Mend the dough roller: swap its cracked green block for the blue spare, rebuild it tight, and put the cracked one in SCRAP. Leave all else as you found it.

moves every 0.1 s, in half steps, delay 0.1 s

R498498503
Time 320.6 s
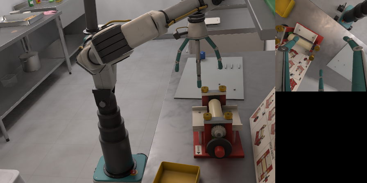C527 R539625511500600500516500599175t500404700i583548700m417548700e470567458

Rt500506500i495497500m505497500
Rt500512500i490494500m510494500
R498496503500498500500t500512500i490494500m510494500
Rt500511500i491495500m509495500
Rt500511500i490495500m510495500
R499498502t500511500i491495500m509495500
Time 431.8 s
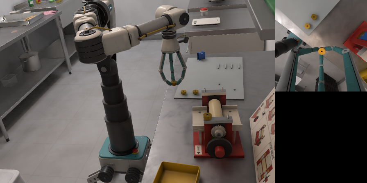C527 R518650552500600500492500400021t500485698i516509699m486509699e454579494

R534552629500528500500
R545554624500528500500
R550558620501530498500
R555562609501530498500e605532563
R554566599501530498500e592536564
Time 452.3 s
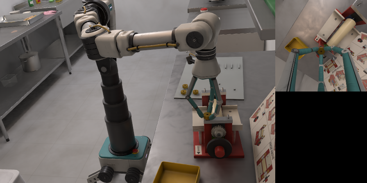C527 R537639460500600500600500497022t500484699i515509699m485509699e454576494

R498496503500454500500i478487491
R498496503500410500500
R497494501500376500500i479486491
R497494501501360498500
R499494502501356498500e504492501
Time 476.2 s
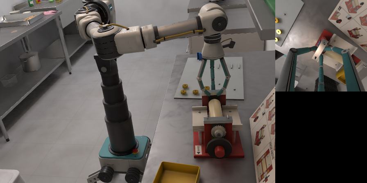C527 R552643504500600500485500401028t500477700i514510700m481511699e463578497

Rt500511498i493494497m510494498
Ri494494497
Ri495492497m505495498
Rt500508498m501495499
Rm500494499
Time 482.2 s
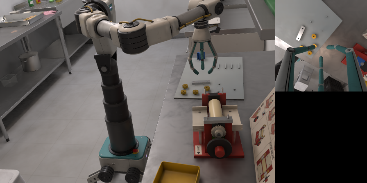C527 R552645559501600500485501401047t500470700i525515699m474515699e483580507

R489452372e432476465
R487454371e441482470
R488456370e443482474
R487462369
R489462368
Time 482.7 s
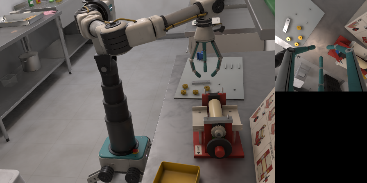C527 R550636532500600501485501401047t500470700i525515699m474515699e469576499

R487466369
R487468369
R488470367
R488474367
R488478367
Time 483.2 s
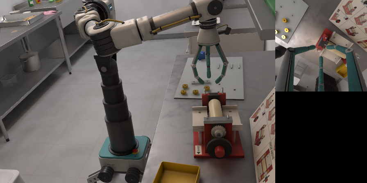C527 R548630503500600501485501401047t500470700i525515699m474515699e461574496

R488482367
R486486366
R486492366
R487504371
R489518380
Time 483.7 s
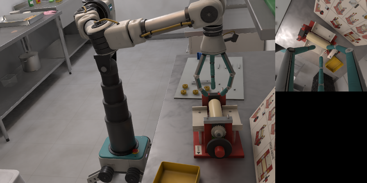C527 R546627474500600501485501401047t500470700i525515699m474515699e460573496

R491528405
R492534437
R495530468
hold
hold
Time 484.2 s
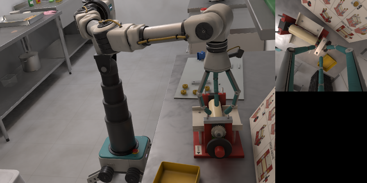C527 R544634457500600500485501401047t500470700i525515699m474515699e464573498

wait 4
R498496506
hold
hold
R497496505
hold
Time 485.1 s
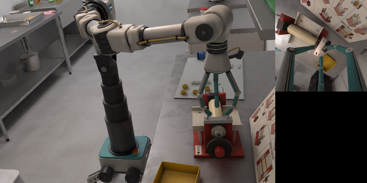C527 R544634457500600500485500401047t500470700i525515699m474515699e464574497

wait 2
R498510503
R498522503
R498534503
R498538503
R498534503
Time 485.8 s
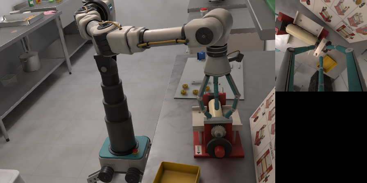C527 R545638457500600500485500401047t500470700i525515699m474515699e464576497

R498528503
hold
R498506503500500500500
hold
Rt500504499i498499500m502499500
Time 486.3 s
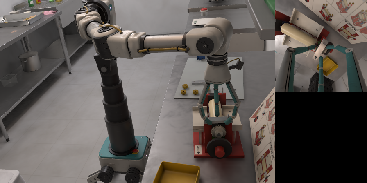C527 R545643457500600500485500401047t500470700i525515699m474515699e463578497

Rt500506499i497498500m504498500
Rt500505500i497498500
Rt500504500i497498500m504498500
Rt500504500i497498500m504498500
Rt500505500i497498500m504498500
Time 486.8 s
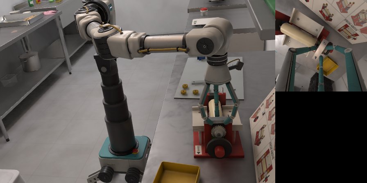C527 R545643457500600500485500401037t500476699i522513699m479513699e463578497

Rt500504500i497498500m504498500
Rt500499500i497498500m504497500
Ri496497500m499500500
Rm498500500
Ri496497500
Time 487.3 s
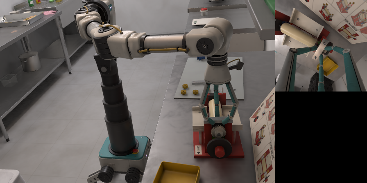C527 R545643457500600500485500401030t500477699i517510699m482511699e463578497

Rt500501500i499499500m502498500
Rt500506499i495496498m508495498
Rt500508498i493495497m510494497
Rt500508498i492494497
Rt500508498m504495499
Ri496494499m502495499
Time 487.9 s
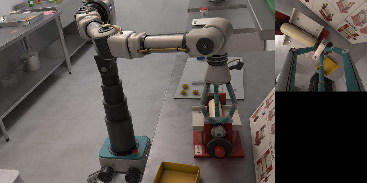C527 R545643457500600500485500401022t500478699i512509698m488509698e463578497

Ri498494499
hold
Rm501494499
hold
R498486503
R498468503i499493499m501494499
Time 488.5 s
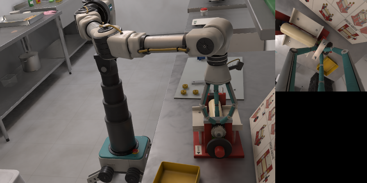C527 R545643457500600500485500401022t500478699i512509699m488509699e463578497

R497448508
R497432512
R498428535
R501436568m500494499
R500452601i495496498m505496498
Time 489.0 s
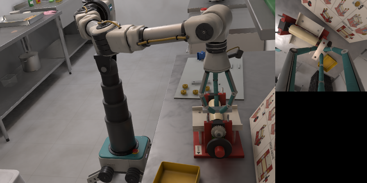C527 R545633460500600500485500401022t500478699i512508699m488509699e463574497

R500472623
R499486634
R501498640
R499506641i497494498m502495499
R499512641e497500498
